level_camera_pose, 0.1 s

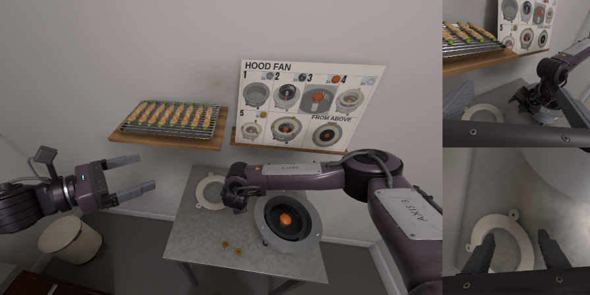R 68 648 369, 12 86 49, 25 45 -86, 57. L -193 329 257, 80 22 56, 60 -14 -79, 110. Base. Head 0 44. Camera 775, 0 70 72, 100 0 0
R517662342512586549525545414057 L452582314580522556560486421110 B500500500 E500500

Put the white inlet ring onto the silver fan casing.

R510669346526585546557525421057 L451582314580522556560486421110
